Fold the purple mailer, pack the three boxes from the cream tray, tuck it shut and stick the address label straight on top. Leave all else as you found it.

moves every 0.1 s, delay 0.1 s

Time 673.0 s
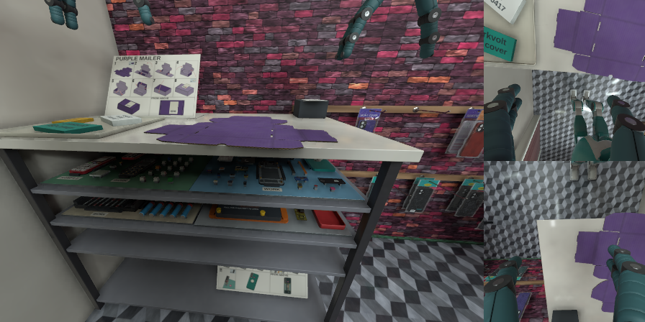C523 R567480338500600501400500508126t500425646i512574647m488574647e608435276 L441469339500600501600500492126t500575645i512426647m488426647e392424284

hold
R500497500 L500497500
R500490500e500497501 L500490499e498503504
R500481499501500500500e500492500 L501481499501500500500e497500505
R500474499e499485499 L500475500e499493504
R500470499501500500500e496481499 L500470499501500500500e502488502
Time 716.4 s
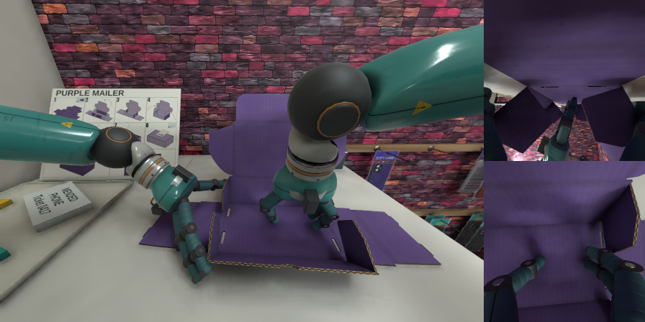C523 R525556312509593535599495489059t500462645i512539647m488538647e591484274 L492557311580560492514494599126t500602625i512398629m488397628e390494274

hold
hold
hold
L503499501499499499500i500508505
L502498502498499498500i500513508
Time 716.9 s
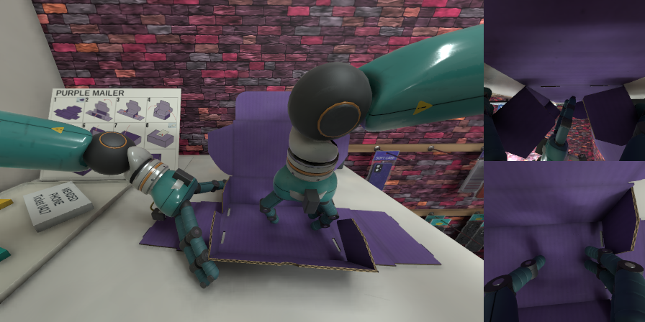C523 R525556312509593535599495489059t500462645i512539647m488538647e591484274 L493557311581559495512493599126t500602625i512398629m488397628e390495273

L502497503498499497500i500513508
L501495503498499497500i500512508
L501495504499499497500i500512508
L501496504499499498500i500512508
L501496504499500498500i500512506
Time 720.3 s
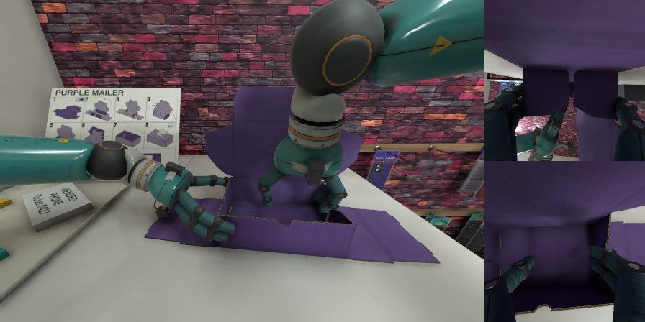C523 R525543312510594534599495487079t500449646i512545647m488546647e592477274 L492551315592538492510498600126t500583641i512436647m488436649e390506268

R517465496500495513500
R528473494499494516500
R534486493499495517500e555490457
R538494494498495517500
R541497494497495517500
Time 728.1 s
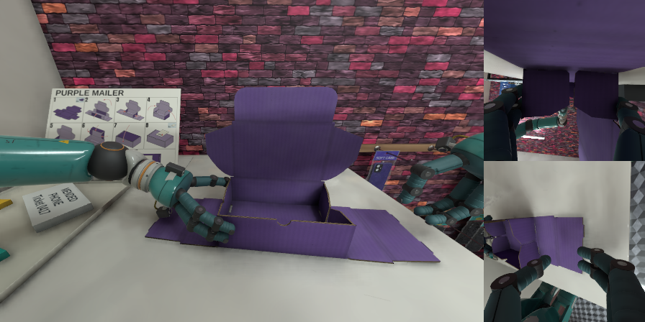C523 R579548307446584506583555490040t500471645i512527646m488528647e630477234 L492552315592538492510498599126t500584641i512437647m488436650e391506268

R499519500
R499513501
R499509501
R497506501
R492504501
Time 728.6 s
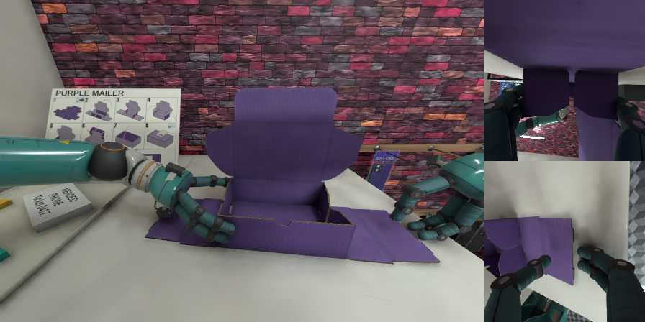C523 R579555307447585506584553490039t500471645i512526646m488527646e629480236 L492552315592538492510498599126t500584641i512437647m488436650e391506268

R487503501i500502501
R486503501i500503501m500502501
R488500501m500503501
R489493501499499500500
R490488501499499499500
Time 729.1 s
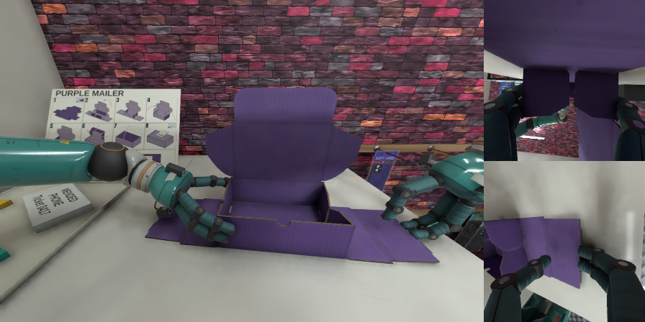C523 R575555308449586507585552490043t500471645i512531647m488531647e628480238 L492552315592538492510498599126t500584641i512437647m488436650e390506268

R491486501500500498500
R491486501500500498500i500494500m500494500
R491487501499500498500i500493499m500493499
R492489501499500498500i500492499m500491499
Ri500491499m500491499
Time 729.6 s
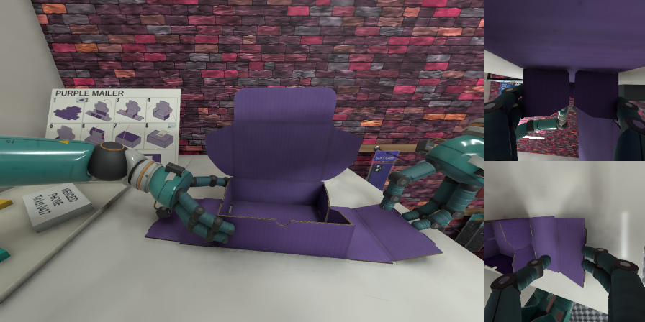C523 R573548308454588506588547489045t500471645i512533647m488533647e628476239 L492552315592538491510498599126t500584641i512437647m488436650e390506268

Ri500492499m500492499
Ri500492499m500492499
hold
Rm500493499
Ri500494499
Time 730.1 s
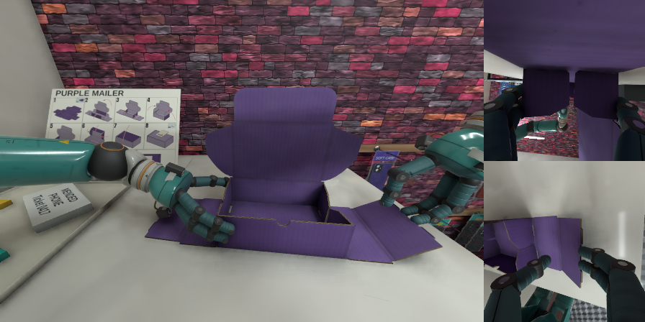C523 R572547308455589506588546489040t500471645i512528647m488528647e628475239 L492552315592538491510498599126t500584641i512437647m488436650e390506268

R495497500501499507500
R496489500502499519500
R495482503500502528500
R494478510496507529500m500496499
R491476517491512526500i500498500m500498500
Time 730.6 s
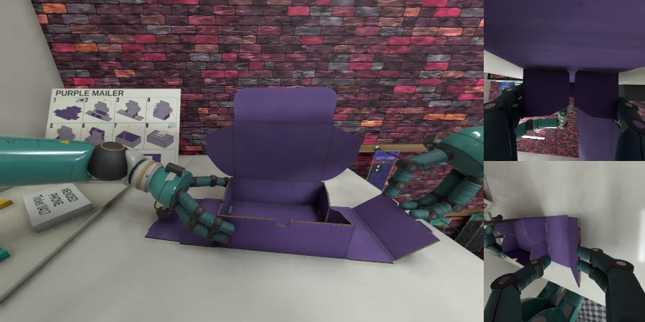C523 R571541308432573507572568488037t500471645i512524646m488525646e629480235 L492552315592538492510498599126t500584641i512437647m488437650e390506268

R487476522485515520500i500501500m500499500
R483479523483514511500
R479482520484512501500i500504501m500500499
R477486515488509494500m500501500
R477489513494505491500e491483518
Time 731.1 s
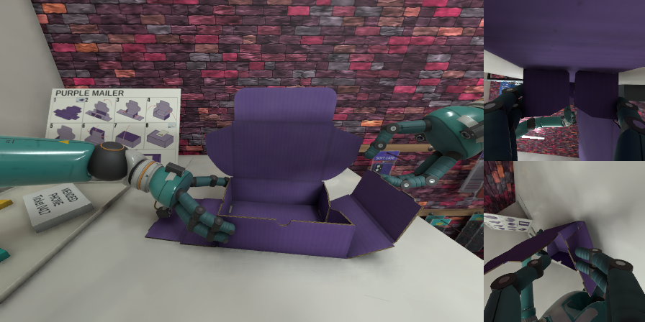C523 R563529319421560509551573455038t500471645i512526646m488526646e625479243 L492552315592538492510498599126t500584641i512437647m488437650e390506268

R475492511i500502500e491489516
R473496508500500502500t500500501m500500501e492501512
R475499501504498507500
R483501492510495507500m500501500
R490502485515494507500
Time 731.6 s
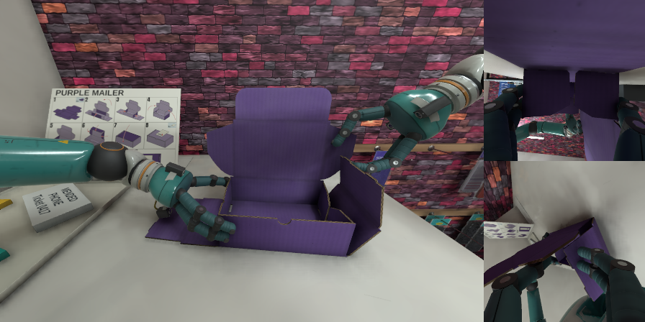C523 R550526322421560510551574455039t500471646i512528647m488526647e623479246 L492551315592538492509498600126t500584640i512437647m488437650e390506268

R493503482517493507500
R494503485514494505500
R496502493507497503500m500501501
Rm500502501
hold
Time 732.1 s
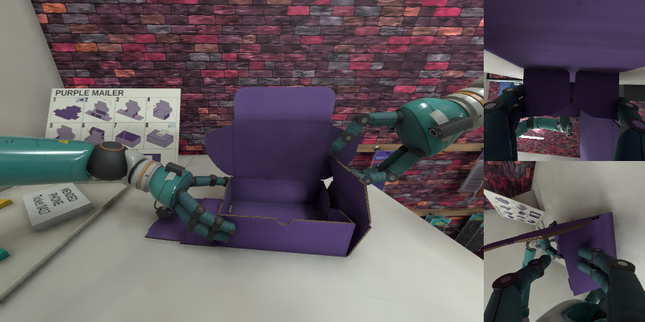C523 R547526315415551515548585478040t500471646i512528647m488527646e627483240 L492551315592538492509498600126t500584640i512437647m488437650e390506268

hold
R494502498504498501500
R488503494509495502500
R485504492511494503500
R485504493511495504500m500503500
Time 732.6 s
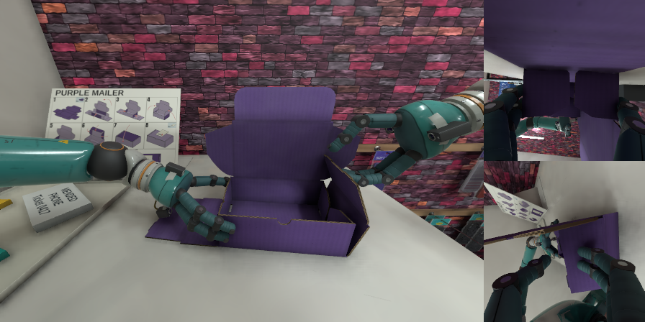C523 R543527313414549515547587487040t500471646i512528647m488527647e627486239 L492551315592538492509498600126t500584640i512437647m488437650e390506268

R486505493510496503500
R486507493510496503500
R485508493510496503500m500503501
R485510493509496502500
R487511496505497503500m500504502
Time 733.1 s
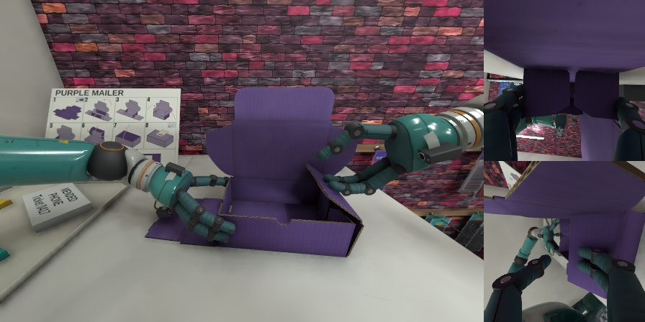C523 R536529310410541517543590508039t500471646i512528647m488527646e626493237 L492551315592538492510498600126t500584640i512437647m488437650e390506268

R490514499502499504500
R496515500500500500500m500506502
R500513500499501497500
R503509499499501497500m500510502
R506504499m500513502
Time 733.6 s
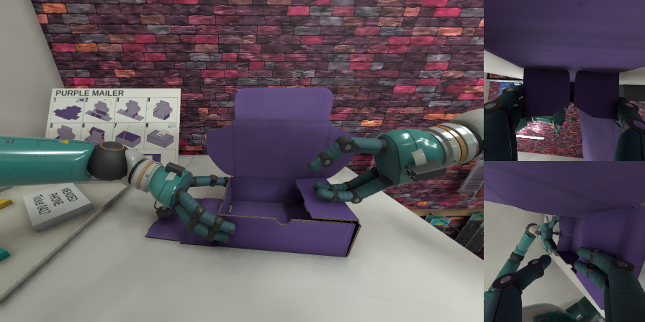C523 R534533309411541517544589512035t500471646i512525646m488521646e625495237 L492552316592538492510498600126t500584640i512437647m488437650e391506269

R517489498498500499500m500515502
R530476498498501498500i500504501m500516502
R541476498500501496500i500502500m500511500e515471483
R546488497500501494500m500498499e513474482
R548500497499501494500i500499500m500494499e510481482
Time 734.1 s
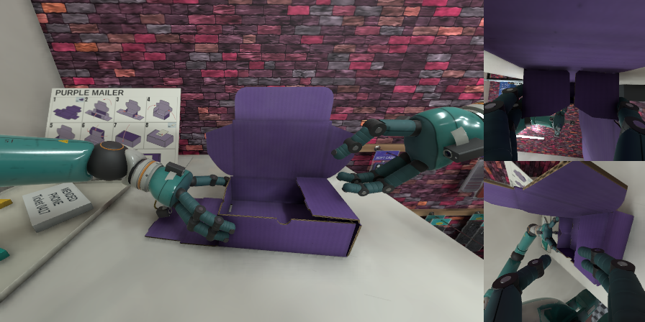C523 R548525308413546518549587511044t500471646i512529647m488535648e631484230 L492551315592538492510498600126t500584640i512437647m488437650e390506268

R547508497499501494500m500493499
R538510497499501494500
R526510498499501495500
R513506500
hold
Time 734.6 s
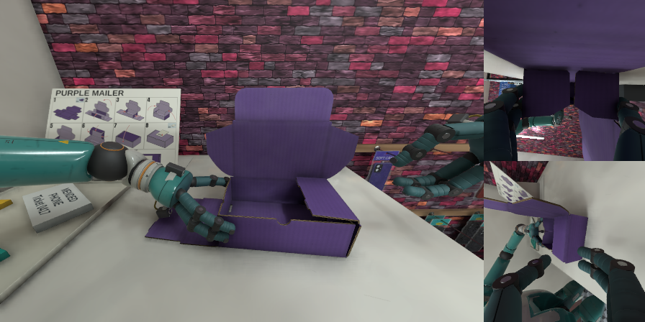C523 R567529306419555519557582509040t500471646i512528647m488528647e633480224 L492552315592538492510498600126t500584640i512437647m488437650e390506268

R501501501
hold
hold
hold
hold
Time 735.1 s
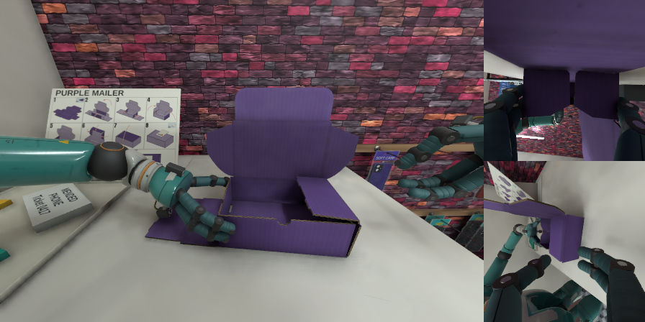C523 R568529306419555519557582509040t500471646i512528647m488528647e633480224 L492552315592538492510498600126t500584640i512437647m488437650e390506268

hold
R493503501500501496500
R485505501501502492500
R476508502501502487500
R471510502501503483500
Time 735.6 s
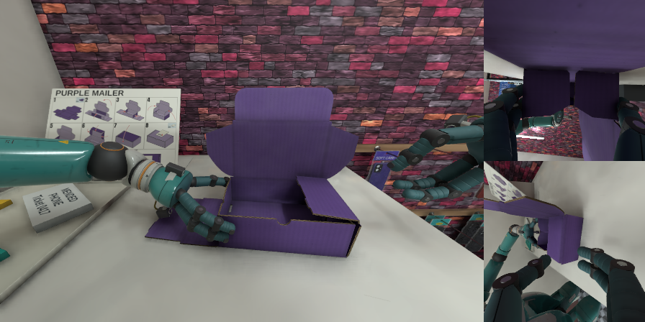C523 R563531306424562520564577508040t500471646i512528647m488528647e633478227 L492552315592538492510498600126t500584640i512437647m488437650e390506268

R468510503502504481500
R468511503503504481500
R470515502504505482500
R474519502505505482500
R479521502505505482500
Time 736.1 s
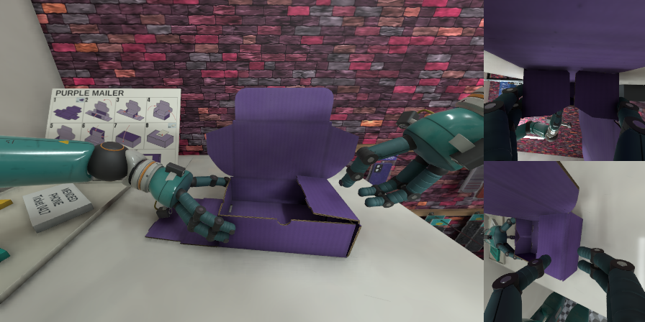C523 R547538307450582528586551505040t500471646i512528647m488528647e627474240 L492552315592538492510498600126t500584640i512437647m488437650e390506268

R484521502505506482500
R490518502503506485500
R494514502501504489500
R499511502
R501506501499501497500
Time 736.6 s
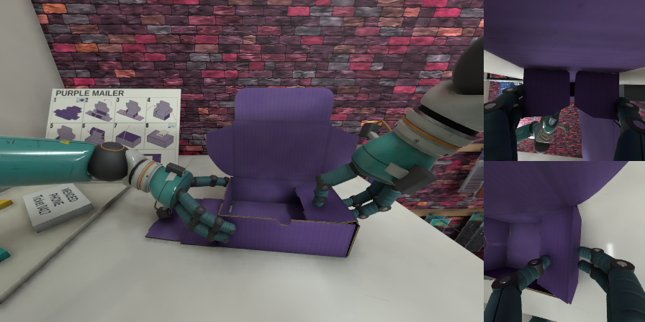C523 R541546308474590536596527501040t500471646i512528647m488528647e620479251 L492552315592538492510498600126t500585640i512437647m488437650e391506268

R502504501t500499500
hold
R501505501499501498500t500500499i500495500m500496500 Lt500485507i500525502m500508502
R499507503498503492500t500499500m500495500 L499504499t500495503i500508502m500503501
R497510504498505486500i500495500m500495500 L499502499t500501500i500499500m500499500
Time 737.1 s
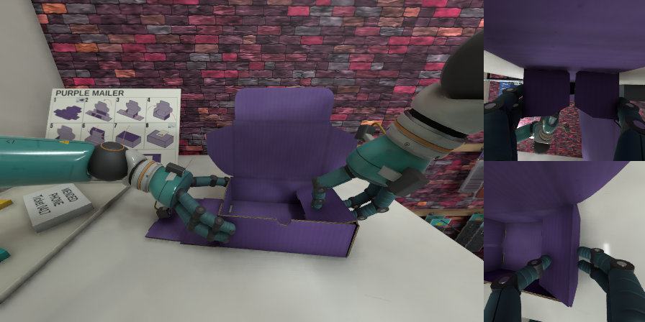C523 R541547308478591536597524499038t500471645i512526647m488526647e617479254 L492552315592538492510498600126t500586640i512437647m488437650e390506268

R497511504498507483500i500499500m500499500 L499502500498500501500t500501500i500497500m500498500
R499511503498507482500t500505499i500495499m500497499 Lt500501499i500496500m500496499
R501510502498506484500t500507499m500496499 L499501500t500502498i500496500m500496499
R502510501498504488500t500507499i500494498m500495499 Lt500499500i500489498m500491496
R503509500499503491500t500506499i500493498m500494499 Lt500494503m500489495
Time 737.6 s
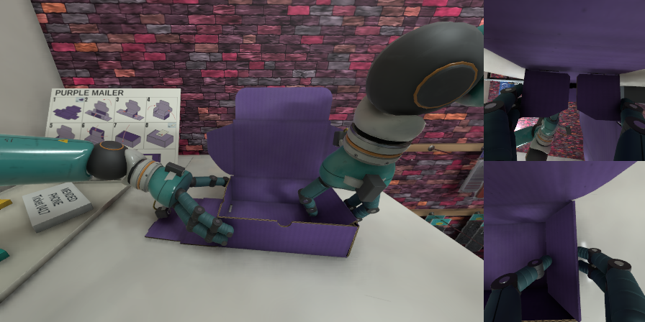C523 R540551310508594534599496488031t500475644i512523646m488523646e604482266 L492552315592539491510500600126t500591637i512432647m488430648e390505268

R504508500499502495500t500506499i500492498m500493498 Lt500490505i500493498m500489495
R504505499499500501500t500506499i500493499m500493499 Lt500489506m500492496
R505503499500498506500t500506499i500493499m500493499 Lt500489505i500498499m500496498
R506502499500496512500t500507499i500492499m500493499 Lt500491504m500501500
R506501498500495516500t500510497i500492498m500492498 Lt500492504m500504502
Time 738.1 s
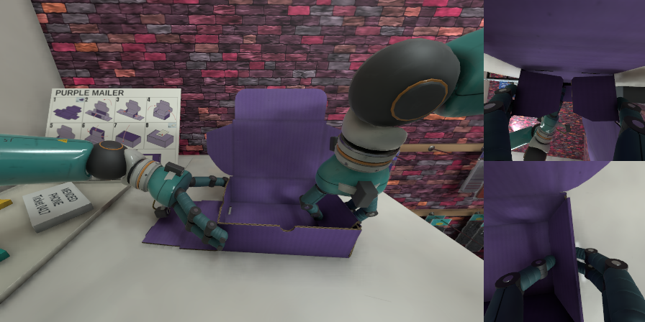C523 R542553309508594534599496488023t500478644i512517645m488518646e608482263 L492552315592539492509500600126t500582641i512422644m488417642e390505268

R506500498501494517500t500512496e530496475 Lt500497502i500504501m500505502
R506501499501494516500t500513496i500492498m500492498 Lt500492504i500510504m500510504
R505501499501495515500t500514495i500492498m500492498 Lt500485506i500515505m500515506
R504500499501495514500t500515495i500492498m500492498 Lt500480507i500516505m500516506
R502500499501496511500t500516494i500492498m500491498 Li500515505
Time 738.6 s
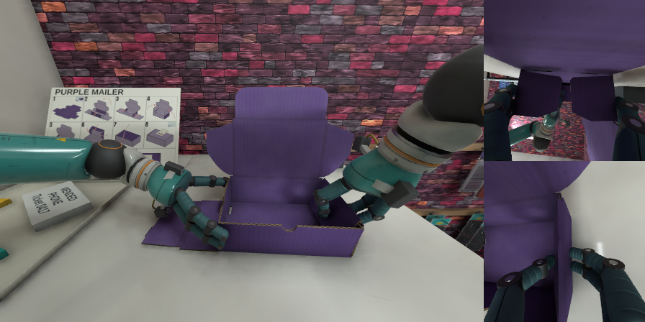C523 R544552309478591536597524499018t500480645i512514645m488515645e620480250 L492551315592539492509500600126t500579643i512425646m488423645e390505268

R501500500501497508500t500516494i500491498 Lt500483506i500515505m500510504
R501499500500498507500t500517493i500490497m500490497 Lt500489505i500511504m500506503
R501499501500498507500t500515493i500491497 Lt500492504i500509504m500503502
Lt500494503i500507503m500502501
Lt500495502i500506502m500501500
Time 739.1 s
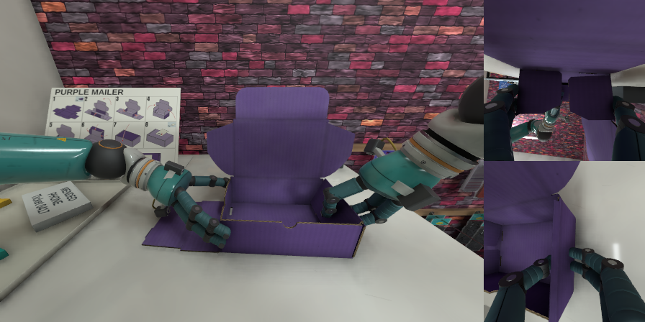C523 R544551309464586535593537503017t500481645i512514645m488515645e623480246 L492551315592539492509500600126t500579643i512425646m488424645e390505268

Rt500517493i500490497 Lt500496502i500505502m500501500
Rt500519491i500489496m500488496 Lm500500501
R499500500500499502500t500518492i500490497m500489496 Lt500497501i500503501
R500500500500499503500t500520491i500488496m500487496 Lm500501500
R501500499501499504500t500522489i500486495m500485495
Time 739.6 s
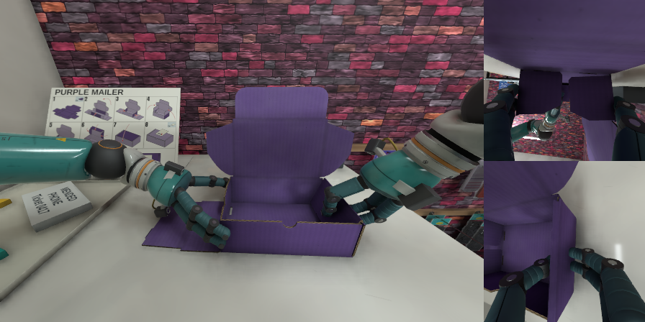C523 R544551309463586535592538504016t500481645i512514645m488515645e624480245 L492551315592539492509500600126t500580642i512425646m488422645e390505268

R502500499501498505500 Lt500497502i500503501m500501500
R502500500500498505500 Li500502501
R501500500500499504500
hold
hold
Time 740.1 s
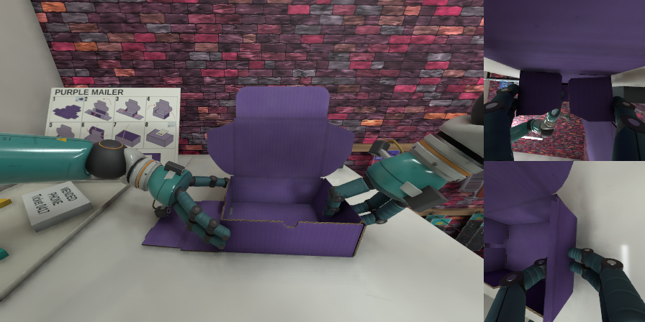C523 R545552309458584535590543506015t500481645i512513645m488514645e625480243 L492551315592539491509500600126t500580643i512424646m488423645e390505268

R499499500 Lt500498501
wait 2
R499499499t500523488i500488496m500487495
R499498498
R499498499
hold
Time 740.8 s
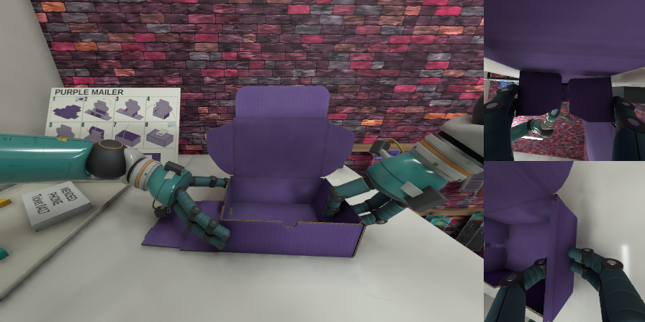C523 R545551308458584535590543506015t500481645i512513645m488514645e625480243 L492551315592539491510500600126t500580643i512424646m488422645e390505269

hold
hold
R499500499500499504500
R500500499500498507500
R501499499501497508500
R501499499501498507500
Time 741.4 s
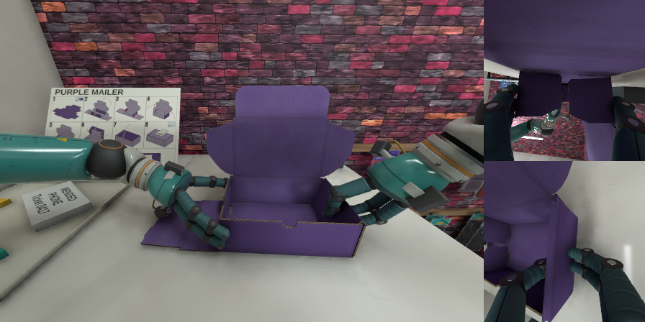C523 R545551308454582534588547508016t500481645i512513645m488514645e626480242 L492551315592539491510500600126t500580643i512424646m488422645e390505269

Rt500521489i500490497m500489496
R499499500500499503500t500517492i500494499m500493498
hold
hold
R500500499
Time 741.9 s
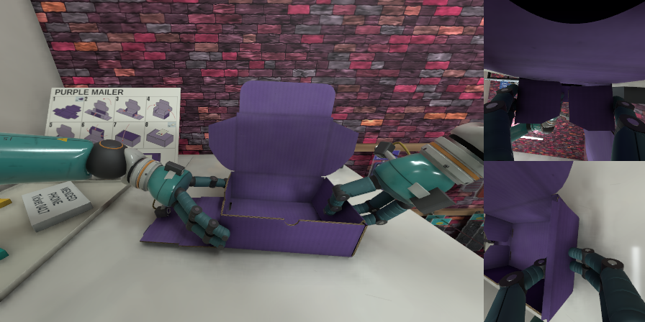C523 R545551309450579534586550509016t500481645i512514645m488515645e626480241 L492551315592539491510500600126t500580643i512424646m488422645e390505269

R500501499500500500500i500492498
R499502499500501497500 L501499501
R498503499499502495500 L500498502
R498503500499502494500 L500497503
R498503499499502493500t500518491i500490497m500489497 L500497503
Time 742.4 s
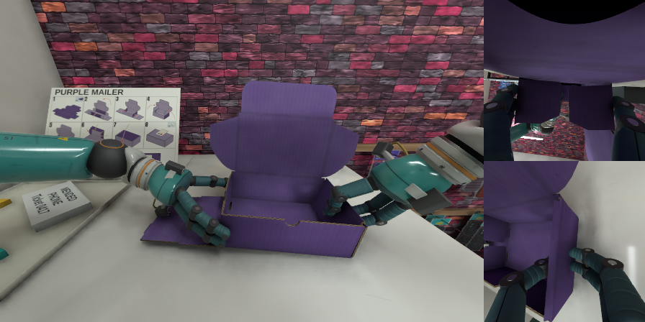C523 R545551309456582535589545507015t500482644i512514646m488515645e625480243 L492551315592539491510500600126t500580643i512424646m488422645e390504269

R498504499499502493500t500519490i500488496m500488496 L501497503
R499505499499502494500t500521489i500486495m500486495
Rt500520490
Ri500486495
hold
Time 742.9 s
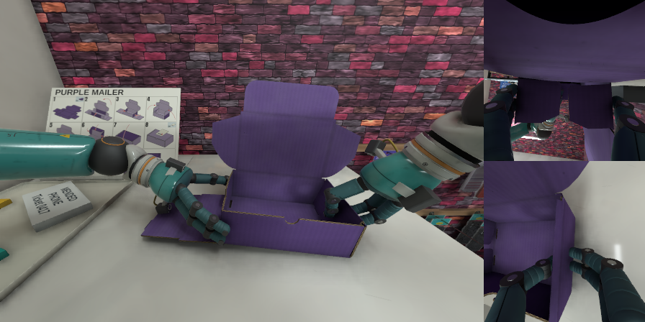C523 R544552309465586536593537503012t500485643i512514645m488514645e623481246 L492550316592539491510500600126t500579643i512424646m488422644e390504269

hold
Lt500494502i500508503m500504502
Lt500486505i500515505m500511504
Lt500476507i500524506m500519506
Lt500473507i500527507m500522507
Li500527506m500520506
Lt500474507
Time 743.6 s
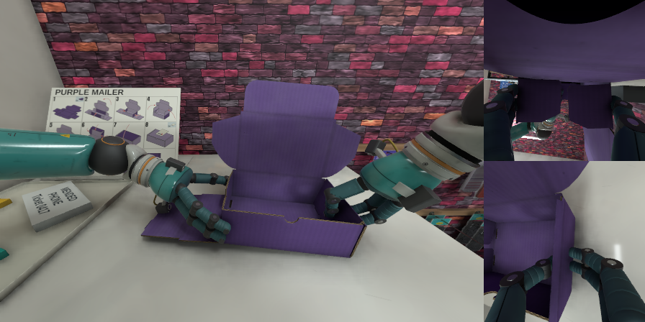C523 R544552309465586536593537503012t500485643i512514645m488514645e623481246 L492550316592539491510500600126t500576645i512426646m488425646e390504270

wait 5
Li500528507m500519506
hold
hold
R498505499499502494500e493500509 L501502501
R497507499498504487500e486501518 L500505501
R497508500498505485500e482503522 L500507501
R498509500498505485500 L500508501
R498510500498506484500t500516492i500486495m500486495 L501507501
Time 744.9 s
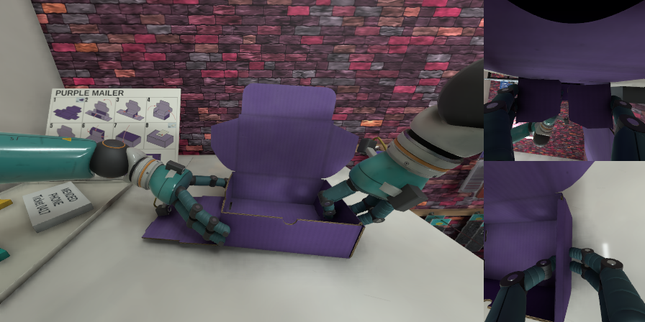C523 R544552309482591536598520497010t500487641i512513645m488513645e617481254 L491552317592539491510501600126t500576645i512426646m488425646e391506269

R499511500497506484500 L501506502
R499512500497506484500t500513495i500484493m500485494 Li500529506m500518505
R500513501497506484500 L502501501
R500514501497506484500
R500514501498505485500
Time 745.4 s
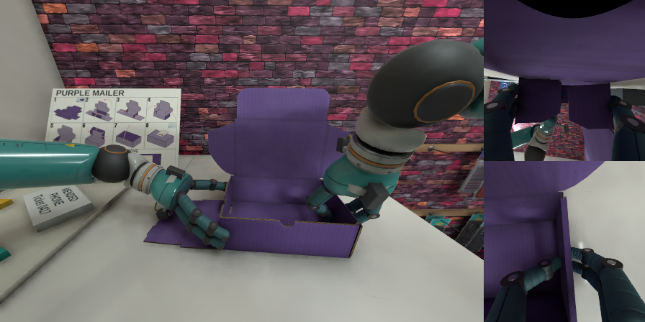C523 R543553310513593534599492486006t500490639i512513645m488514645e603482267 L491554317592539491510501600126t500576644i512426646m488425645e392507269

R501514500498503491500
hold
Rt500508499
hold
L501501501500500500500t500475506i500530506m500517505
hold
